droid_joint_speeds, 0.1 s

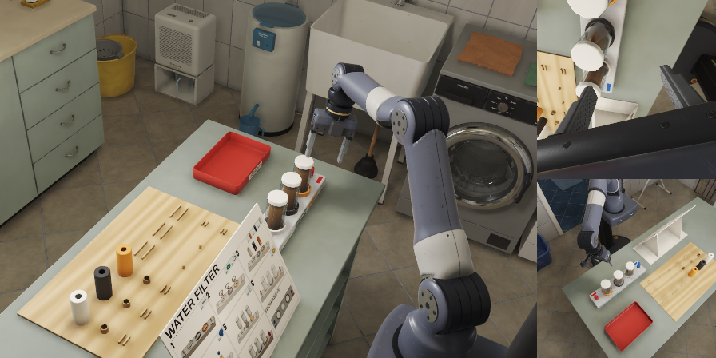R joints 47 52 48 10 89 14, 475 -382 237, 3 23 -97, -88 -45 -13, 80. Torso joints 592. Base. Camera 155 884 1198, 27 -72 -64, -90 -43 10

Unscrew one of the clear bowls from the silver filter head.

[-0.14, 0.40, -0.64, -0.33, -0.07, 0.69, 0.27, 0.000, 0.000, 0.000, 0.00]
